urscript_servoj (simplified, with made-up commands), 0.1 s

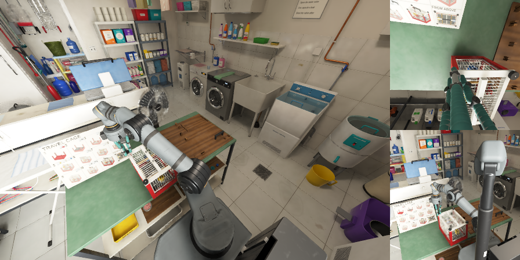R joints 15 -35 57 43 -30 97 -57, 673 127 213, -1 0 -100, 74 -67 -1, 23. Torso joints 845. Base. Camera 5 116 847, 59 -47 -66, -62 -78 0
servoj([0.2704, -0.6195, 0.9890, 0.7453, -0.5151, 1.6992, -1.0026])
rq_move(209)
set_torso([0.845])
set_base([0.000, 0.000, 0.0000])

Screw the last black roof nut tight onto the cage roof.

servoj([0.2932, -0.6494, 1.0143, 0.6895, -0.5347, 1.7334, -0.5212])
rq_move(254)
